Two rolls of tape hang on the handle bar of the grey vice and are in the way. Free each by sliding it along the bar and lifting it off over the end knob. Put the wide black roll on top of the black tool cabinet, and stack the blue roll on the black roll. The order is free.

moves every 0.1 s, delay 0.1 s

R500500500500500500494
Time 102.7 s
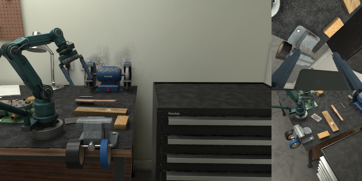C516 R438566511545589490577468555080

R501501497501503500500
R502502493503508500500
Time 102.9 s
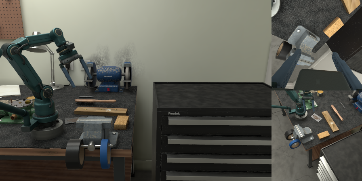C516 R438566511544589490577468555074

R504503485507517500500
R507503478510527499490
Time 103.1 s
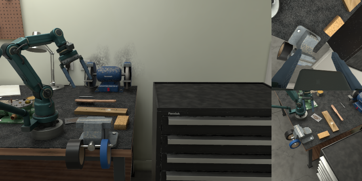C516 R438566509544589489581466548074

R508504471514537496500
R507505467516545492500
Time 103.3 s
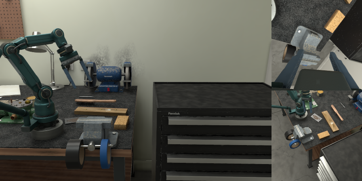C516 R440567503542590487589461521064

R505506466517549488500
R504506466518551485493
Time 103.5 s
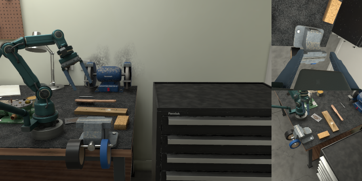C516 R441568498544589484589455497064

R503506468519550483500
R502506470520549481500
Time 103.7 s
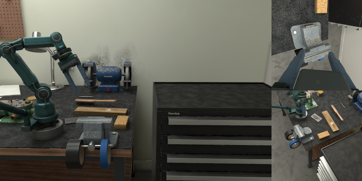C516 R441569493547586480579449466057

R501507472522548481500
R500507473524547482490
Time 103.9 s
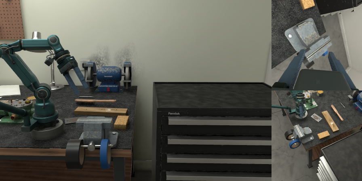C516 R441570488551583477559447439057

R498508475527547484500
R497509476530546485500
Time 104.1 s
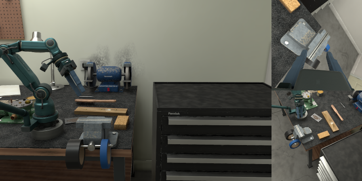C516 R441572482553581476527457414047

R497510478532545486500
R497509478533544487500
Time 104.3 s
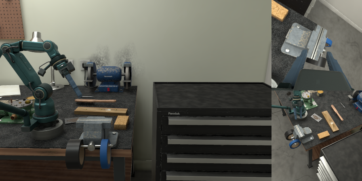C516 R441573480553582477507469405047

R496509479534543488500
R496509479534543488492
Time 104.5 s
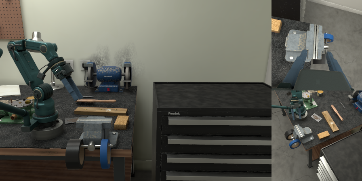C516 R440575476553582480480489403047

R496509480535543489500
R496509481535543489500
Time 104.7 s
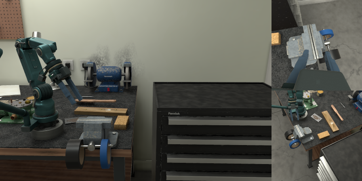C516 R439577472554582483456511411039

R495509481535543490500
R495510481535544491500
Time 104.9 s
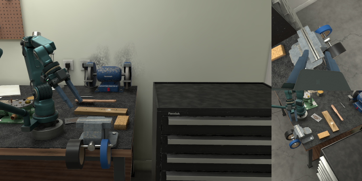C516 R439578469556582486436532430039

R494511481534544494500
R494512481534545496500
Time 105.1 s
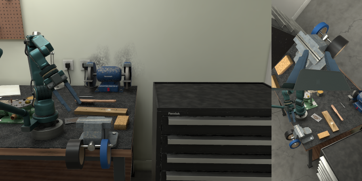C516 R438580466556582489423547457039

R493512480532546499500
R491514480531547503500
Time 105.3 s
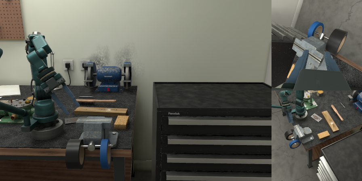C516 R437582462554583491416554489039

R490514479528548505500
R490515479526550507500
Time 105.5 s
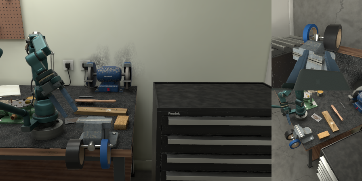C516 R435585459549587491416550522039

R490516479524551507500
R489517479523552507500
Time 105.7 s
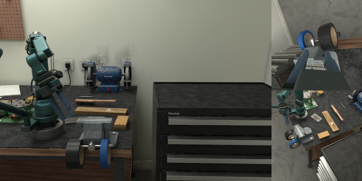C516 R433587455543590491426541553039

R488518477520553505500
R488519476518554503500
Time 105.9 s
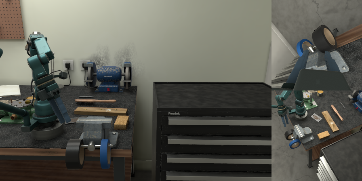C516 R431590452536593491445530578039

R489521477515551501500
R490522479512545498500
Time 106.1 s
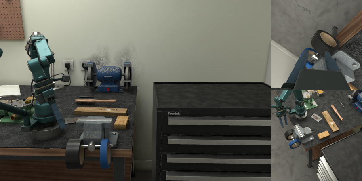C516 R429594447532594489472521594039

R492521483508533498500
R494520488504519498500
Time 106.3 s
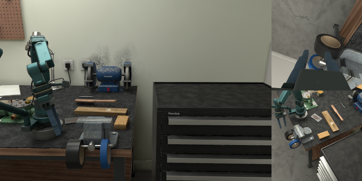C516 R428598444531594487494515599039

R496515492
R498509496
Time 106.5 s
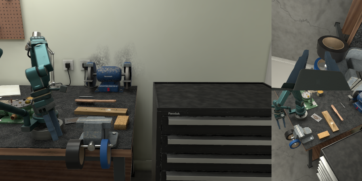C516 R427601442531594487501514599039

R499504499
hold
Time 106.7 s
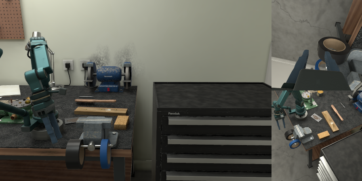C516 R427602442531594486501514599039

hold
hold
R500506501
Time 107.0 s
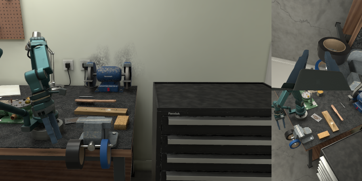C516 R427602442531594486501514599039

R500515503
R501527505
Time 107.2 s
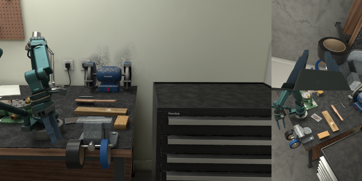C516 R427604443531594486501514599039

R502536506
R505539505500500498500
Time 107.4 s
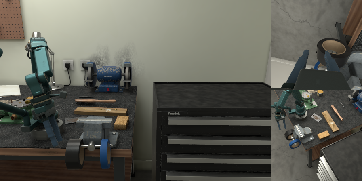C516 R427608443531594486501514599039

R507537504500499496500
R509532501500499494500
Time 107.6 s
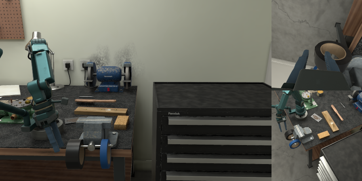C516 R428615444532594486501514599039

R511526500500499494500
R512520499500499495500
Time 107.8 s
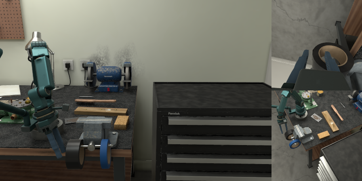C516 R430621444536592487501514599039

R511515498500499496500
R509511499500499497500
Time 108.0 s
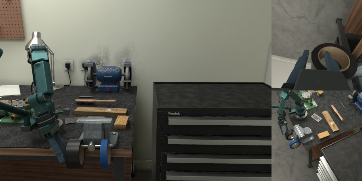C516 R432624444538591487500514599039

R508508499500500498500
R505505499
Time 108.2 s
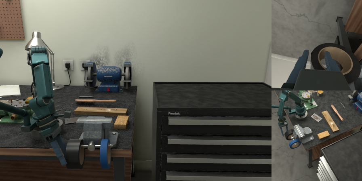C516 R433626444539591487500514599039

R503503500500500499500
hold
